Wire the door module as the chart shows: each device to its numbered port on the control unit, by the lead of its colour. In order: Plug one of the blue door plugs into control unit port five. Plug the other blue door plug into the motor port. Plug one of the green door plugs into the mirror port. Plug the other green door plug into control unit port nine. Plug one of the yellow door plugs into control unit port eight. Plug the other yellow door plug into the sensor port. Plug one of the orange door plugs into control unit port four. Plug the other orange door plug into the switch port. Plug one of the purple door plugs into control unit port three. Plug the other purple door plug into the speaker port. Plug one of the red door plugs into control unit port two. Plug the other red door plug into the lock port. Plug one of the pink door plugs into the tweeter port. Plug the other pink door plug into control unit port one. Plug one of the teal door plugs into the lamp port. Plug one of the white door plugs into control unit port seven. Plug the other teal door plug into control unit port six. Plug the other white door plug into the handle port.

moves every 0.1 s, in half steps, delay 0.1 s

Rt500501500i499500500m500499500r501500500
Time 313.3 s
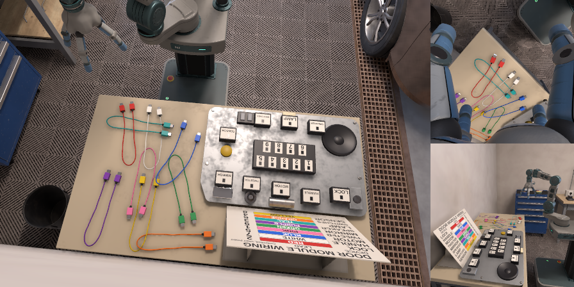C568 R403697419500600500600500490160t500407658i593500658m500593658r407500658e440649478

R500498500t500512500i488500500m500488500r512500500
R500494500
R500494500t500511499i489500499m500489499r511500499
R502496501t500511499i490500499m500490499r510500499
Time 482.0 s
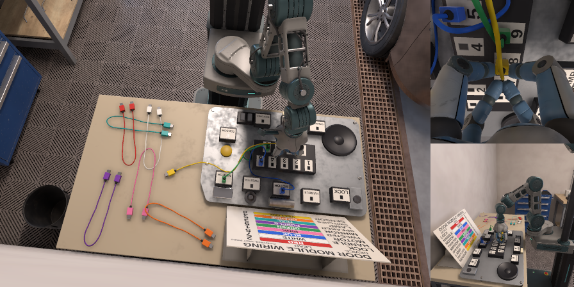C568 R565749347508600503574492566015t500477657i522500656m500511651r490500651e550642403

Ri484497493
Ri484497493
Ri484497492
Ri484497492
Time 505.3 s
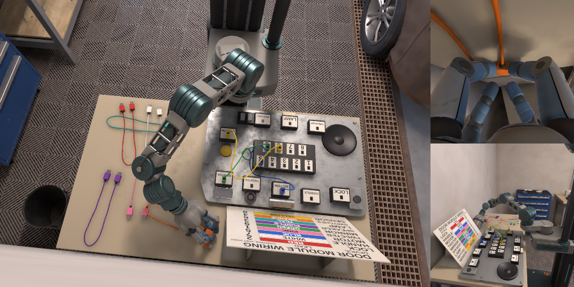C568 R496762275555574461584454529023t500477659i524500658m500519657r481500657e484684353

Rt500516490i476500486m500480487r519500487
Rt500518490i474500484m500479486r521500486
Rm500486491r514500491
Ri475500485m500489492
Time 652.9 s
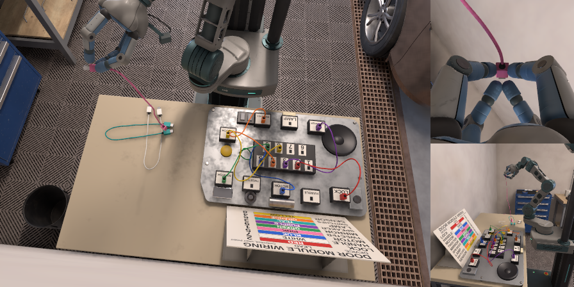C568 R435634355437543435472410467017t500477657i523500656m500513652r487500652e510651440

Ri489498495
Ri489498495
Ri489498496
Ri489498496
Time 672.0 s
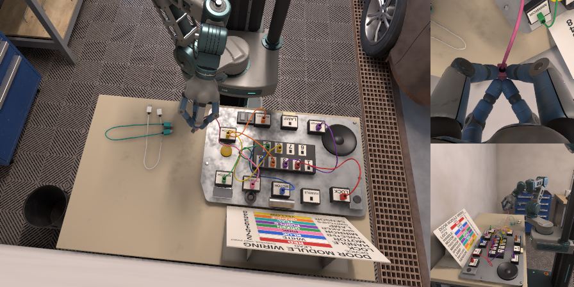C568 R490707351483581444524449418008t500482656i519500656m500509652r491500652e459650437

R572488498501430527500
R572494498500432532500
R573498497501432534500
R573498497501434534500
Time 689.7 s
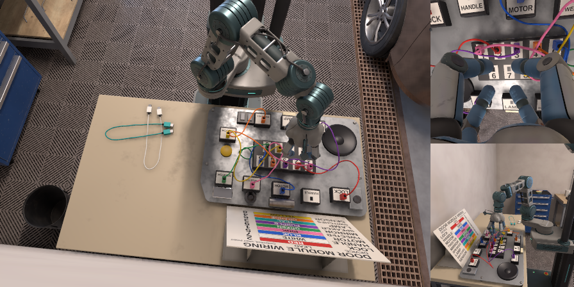C568 R568726339512599491447514583042t500469657i531500657m500530658r470500657e513644392

R375494530515518493500
R381498527513520492500
R389500528512520494500
R397502526512522494500
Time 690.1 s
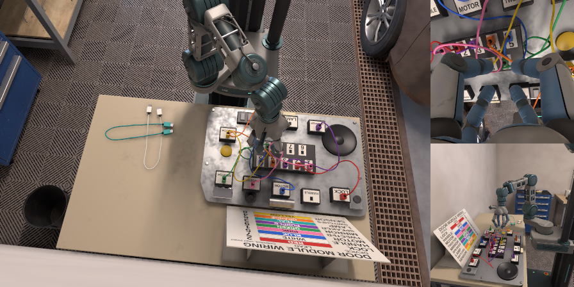C568 R543725346517598496459511591042t500469657i531500657m500530658r470500657e495642405

R406502523511522495500
R415500521509522494500
R420500520509522494500
R424502518508524496500
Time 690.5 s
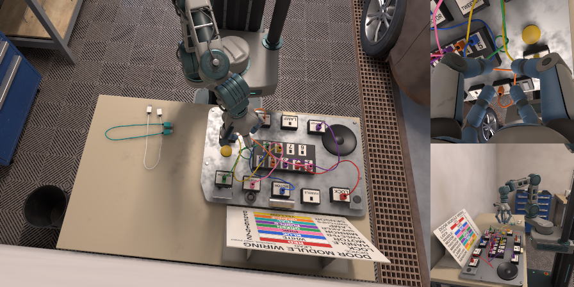C568 R521725352523597500477506597042t500469657i531500657m500530658r470500657e486642416

R425502517506524495500
R430500517506522495500
R431500518506522495500
R433500517505524496500
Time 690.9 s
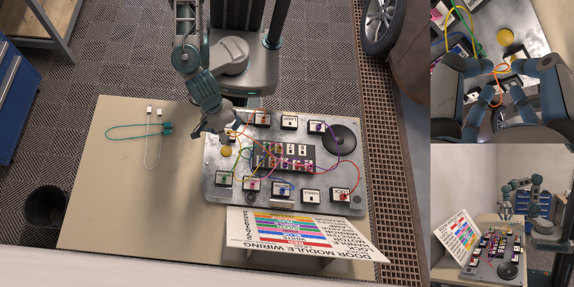C568 R508725355526597500492502600042t500469657i531500657m500530658r470500657e483642421

R433500517505524496500
R433500517506524495500
R430502517509526494500e478502507
R427504518509526494500
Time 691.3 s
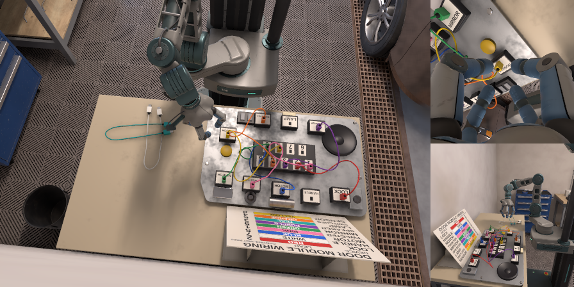C568 R494725359530595499510499600042t500469657i531500657m500530658r470500657e480642425

R424504518507526493500
R420508518508528491500
R416516520512528489500
R409524522515528486500
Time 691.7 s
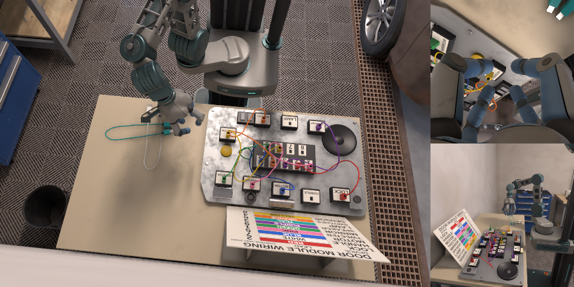C568 R478726363535594498529491595042t500469657i531500657m500530658r470500657e475642425

R406534523517528483500
R408554521520526478500
R413572520521524476500
R437582514520518478500
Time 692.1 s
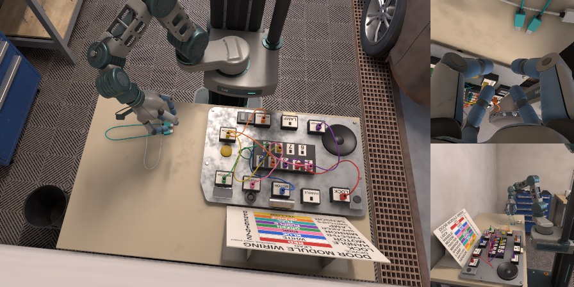C568 R456737368551586503545471584042t500469657i531500657m500530658r470500657e455649415

R462580510518512481500
R483562503515504486500
R494542498508502491500
R498520499
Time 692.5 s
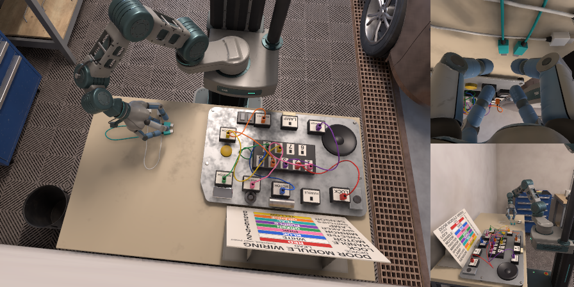C568 R451750370561579508545456578042t500469657i531500657m500530658r470500657e442659407

hold
hold
hold
R504508498
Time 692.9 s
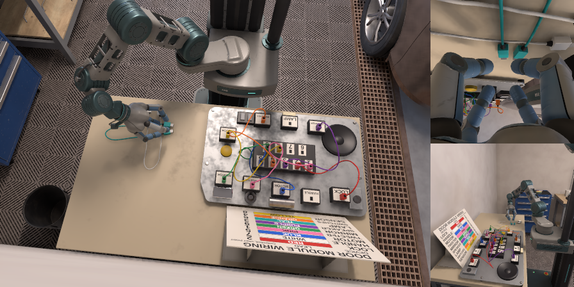C568 R451751370561579508546457578042t500469657i531500657m500530658r470500657e442660407

R506518499
R506526499
R506528499
R503526499
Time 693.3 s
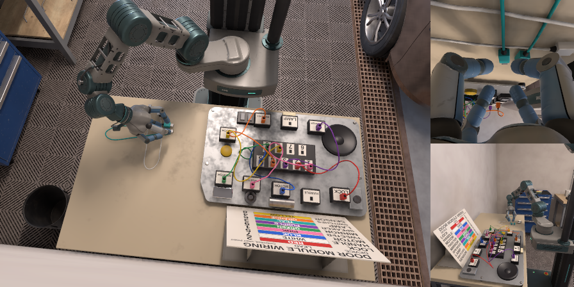C568 R452756369561579508546457578042t500469657i531500657m500530658r470500657e442661406

R503522499
R500516500
R500510500
R503506495
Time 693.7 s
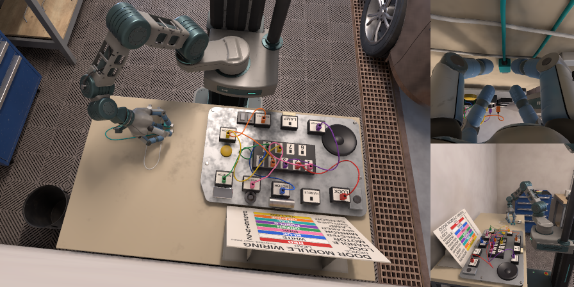C568 R453760369561579508546457578042t500469657i531500657m500530658r470500657e441663405

R508502491
R512500489
R514498487
R515498486
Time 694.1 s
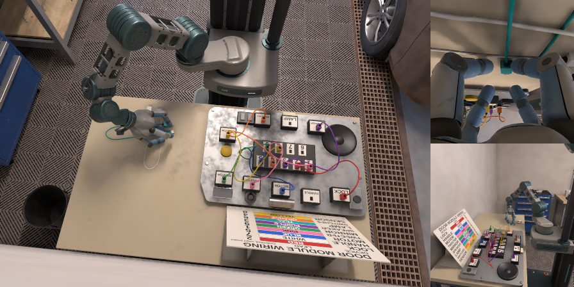C568 R454760368561579508546457578042t500469657i531500657m500530658r470500657e441663404

R515498486
R511496495
R505492503
R501494506
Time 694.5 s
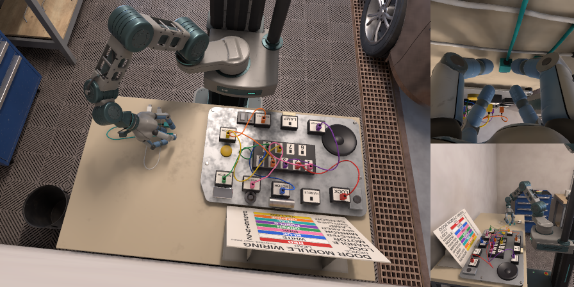C568 R457759366561579508546457578042t500469657i531500657m500530658r470500657e443662402

hold
hold
hold
R503496502501508498500
R505496503501514498500
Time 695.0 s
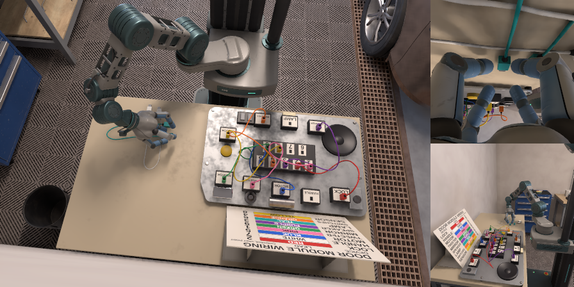C568 R457759366561579508546457578042t500469657i531500657m500530658r470500657e443662403

R507498505501516498500
R508504503500514500500
R506512502
R503514502
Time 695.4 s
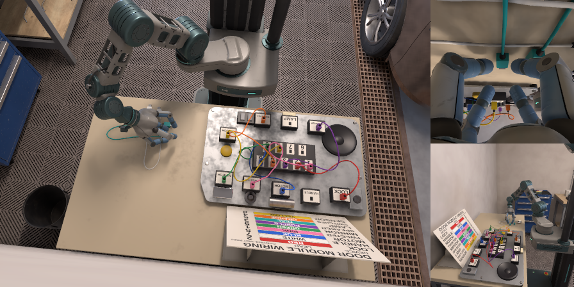C568 R458759367562578502554456572042t500469657i531500657m500530658r470500657e444660406

R500514500
R500510500t500505500i494500500m500494500r506500500
R498506499t500511500i488500500m500488500r512500500
R497504501t500511500i488500500m500488500r512500500
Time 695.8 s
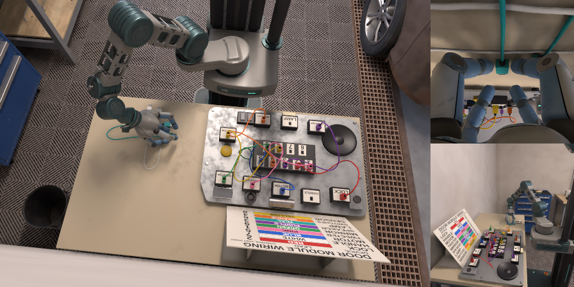C568 R459761367562578502554456572040t500470657i529500657m500529658r471500657e443661405

R497504501t500506500i495500499m500498499r502500499
R497504501t500505496i490500494m500492495r507500495
Rt500512492i479500487m500483489r517500489
Rt500517490i472500483m500476485r524500485
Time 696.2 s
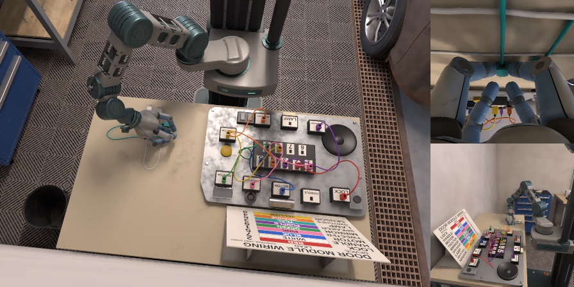C568 R458762367562578502554456572024t500477658i523500658m500519656r481500656e442662405

Rm500483489r517500489
Rt500516492i474500485m500488492r512500492
hold
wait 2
R500482500498500503500
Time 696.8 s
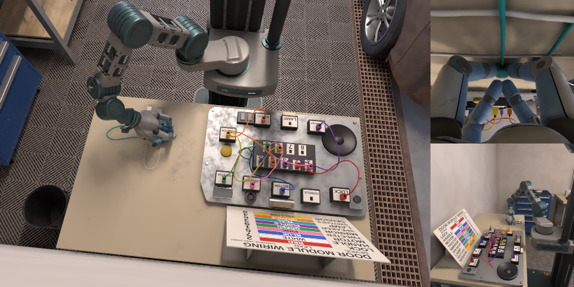C568 R458762367562578502554456572013t500478656i522500656m500509651r491500650e442662405

R500460500494500508500
R502428501489504516500
R501400503482508522500
R492386502480516530500
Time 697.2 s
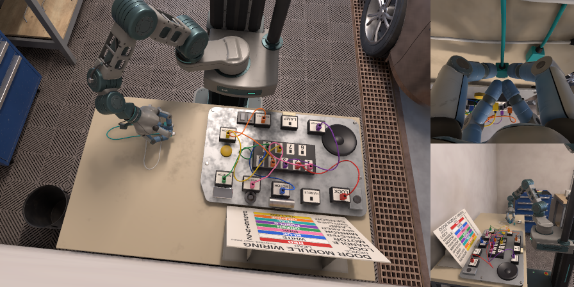C568 R458754367557582498557463573013t500478656i522500656m500509651r491500650e448655410

R480386498479524534500
R465394495479532534500
R451402493480540532500
R438408488482550526500
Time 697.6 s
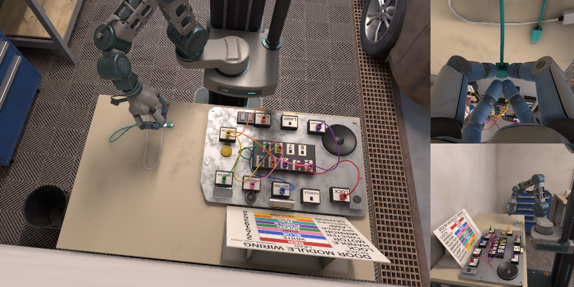C568 R453731366533591477575490566013t500478656i522500656m500509651r491500650e468643431

R428410484482560522500
R419412483483568515500e540500540
R415414483482570509500
R412414483481572504500
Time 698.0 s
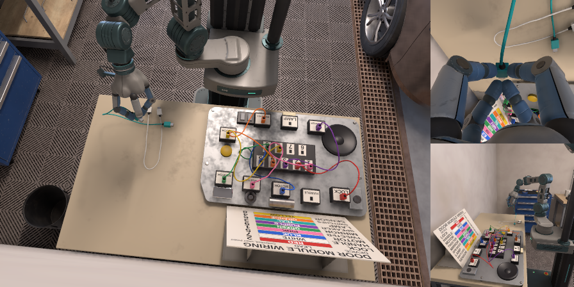C568 R435709362500590455597511522013t500478656i522500656m500509651r491500650e481642443

R415412483476572500500
R421404484472570498500
R427394486469568496500
R439386487466566493500
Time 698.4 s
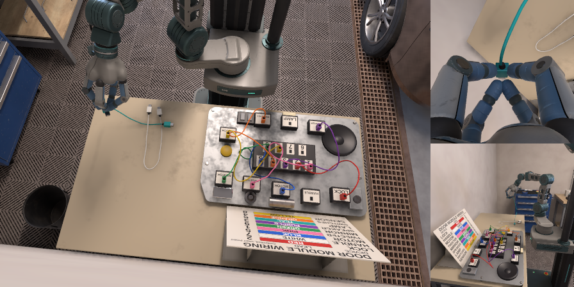C568 R417689359475581447595509469013t500478656i522500656m500509651r491500650e484642443

R449380489462564491500
R466372493458558490500
R479370495454552490500e508502506
R491378499455544488500e506500509
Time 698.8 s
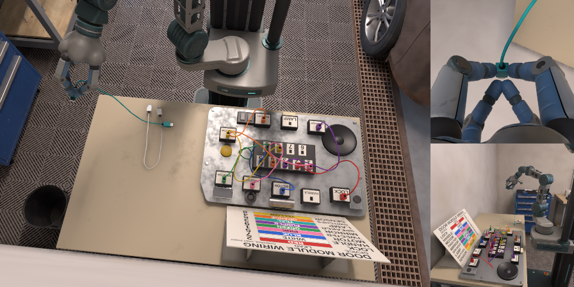C568 R407667357457569442575492435013t500478656i522500656m500509651r491500650e485642441

R499390502457536488500
R504406498462526491500
R508422496467520492500
R518438498472514491500
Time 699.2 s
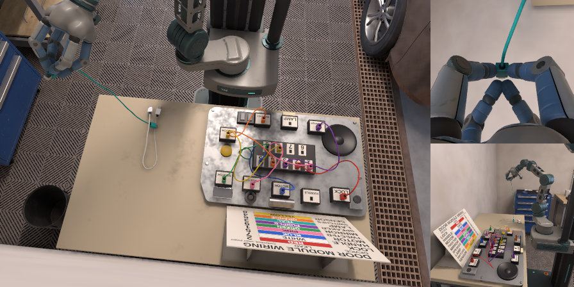C568 R406643357446554436554464424013t500478656i522500656m500509651r491500650e486642442

R526452498477508491500
R519474496486504495500
R507492497
hold
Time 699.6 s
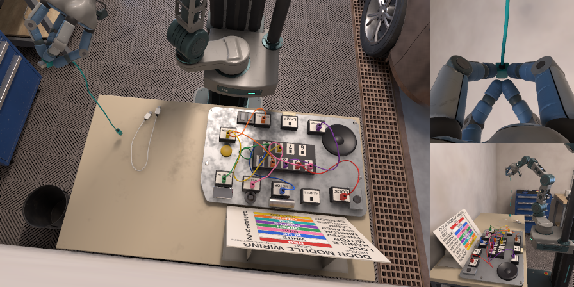C568 R410632356444547432545449427013t500478656i522500656m500509651r491500650e487643444

hold
R502500501
hold
hold
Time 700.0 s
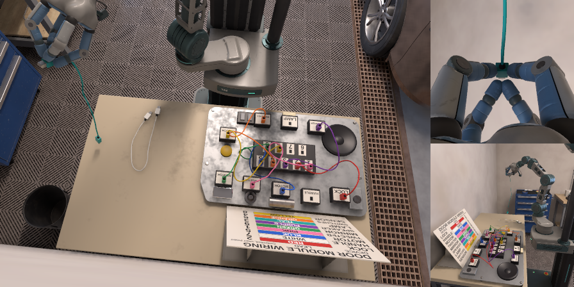C568 R410632356444547432545448427013t500478656i522500656m500509651r491500650e487643444

hold
hold
hold
hold
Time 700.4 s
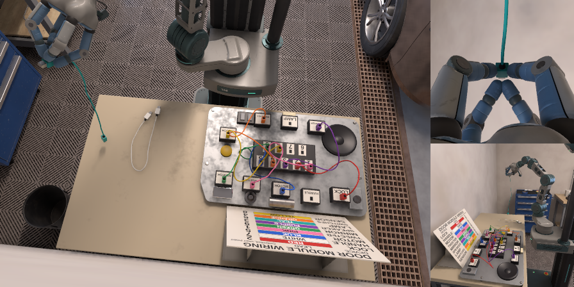C568 R410632356444547432545449427013t500478656i522500656m500509651r491500650e488643444

hold
hold
hold
hold
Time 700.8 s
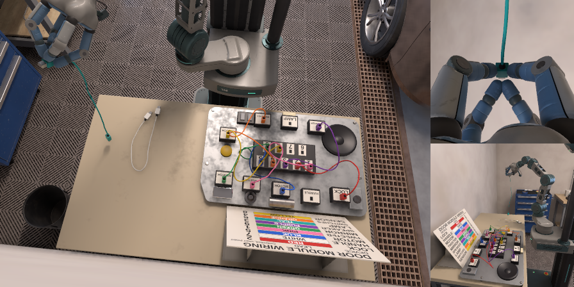C568 R410632356444547432545449427013t500478656i522500656m500509651r491500650e488643444

hold
hold
hold
hold
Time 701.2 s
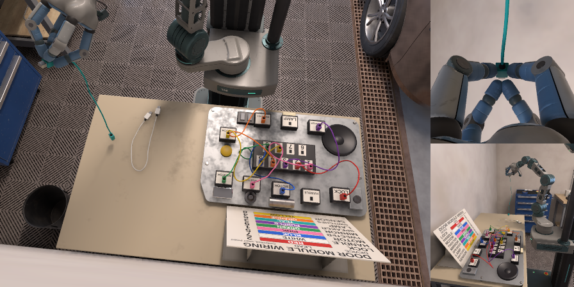C568 R410632356444547432545449427013t500478656i522500656m500509651r491500650e488643444

hold
hold
hold
Rt500515492i474499484
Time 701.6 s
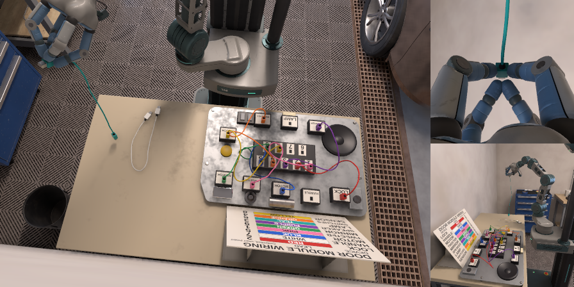C568 R410632356444547432545449427013t500478656i522500656m500509651r491500650e488643444

hold
Ri474499484
Ri474499485
Ri475499485
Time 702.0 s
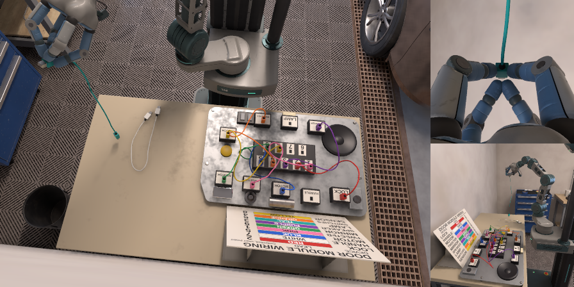C568 R410632356444547432545449427013t500477656i521500656m500509651r491500650e488643444

Ri475499485
Ri475499485
Ri475499485
Ri474499485
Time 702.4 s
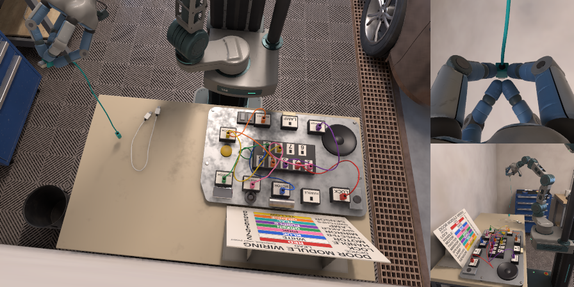C568 R410632356444547432545449427013t500477656i521500656m500509651r491500650e488643444

Ri474498485
Ri475498485
Ri475498485
Ri474498485
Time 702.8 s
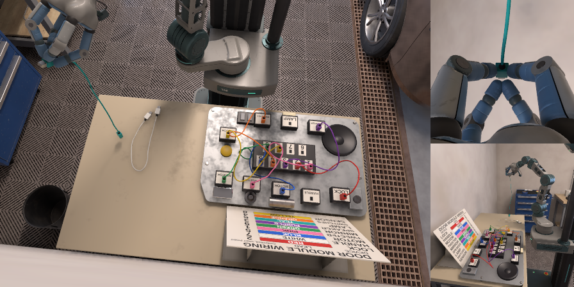C568 R410632356444547432545449427013t500477656i521500656m500509651r491500650e488643444

Ri474498485
Ri474498485
Ri475498485
Ri475498485
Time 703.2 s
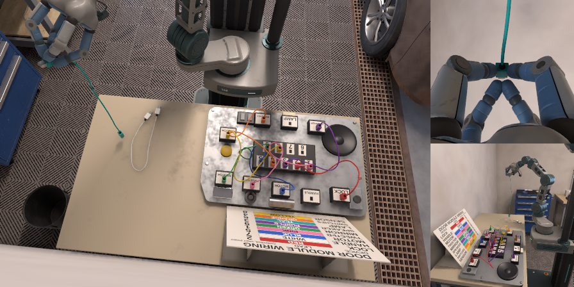C568 R410632356444547432545449427013t500477656i521500656m500509651r491500650e488643444

Ri474498485
Ri474498485
Ri474498485
Ri474498485e493500510
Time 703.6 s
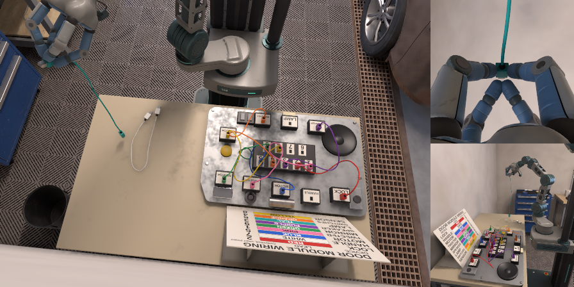C568 R410632356444547432545449427013t500477656i521500656m500509651r491500650e488643444

Ri474498485
R504500501500498500500i474498485
R517500497500496500500i474498485
R529500496498494499500i474498485
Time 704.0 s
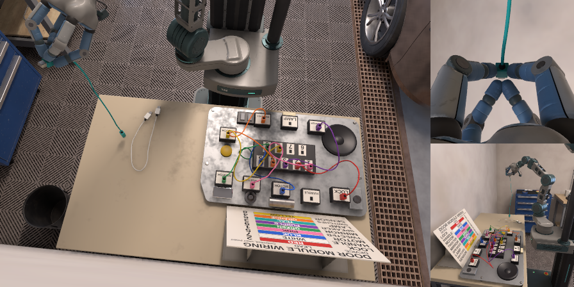C568 R411632356444547431546449428013t500477656i521500656m500509651r491500650e487643445

R543502494496492499500i474498485
R551502494497490498500i474498485
R555502491495488497500i474498485
R555502491495490494500i474498485
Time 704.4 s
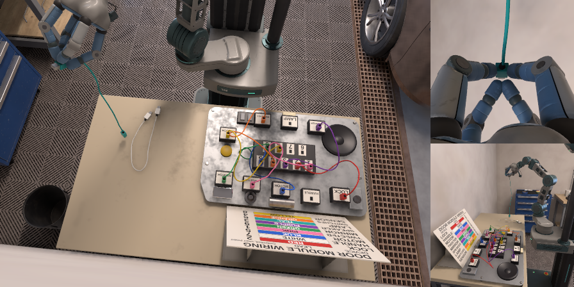C568 R419633355448545428549447431013t500477656i521500656m500509651r491500650e489644448

R553504493493490493500i474498485
R555504491491490492500i474498485
R553504493490492490500i474497485
R553504493489492488500i474497485e498510530
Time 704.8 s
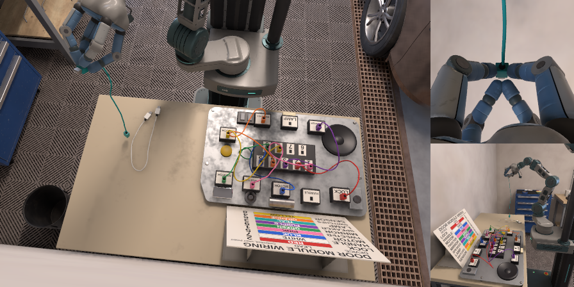C568 R430633353455543422551441438013t500477656i521500656m500509651r491500650e492646454

R555508491489492485500i474497485
R552510495490492483500i474497485
R553512498489492480500i474497485
R553518498490494479500i474497485
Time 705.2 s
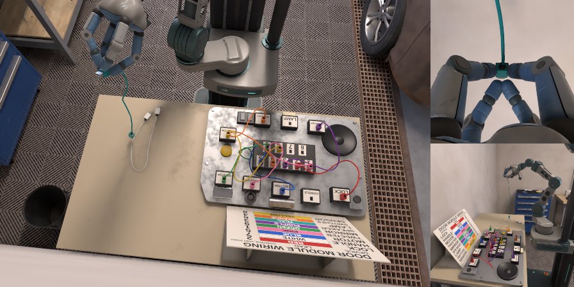C568 R442635351464541416548431446013t500477656i521500656m500509651r491500650e492648460

R550524501490496479500i474497485
R550530501490496476500i474497485
R552538502492496473500i474497485
R551546506493496468500i474497485
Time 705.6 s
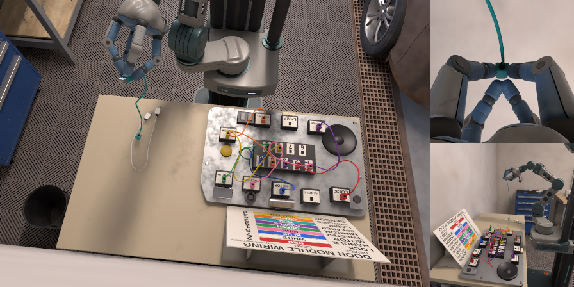C568 R454641351474539411536419454013t500477656i521500656m500509651r491500650e491653468

R556556507493496464500i474497485
R558568511494498459500i474497485
R561580513496498453500i474497485e477528547
R562588512498498450500i474497485e457524548
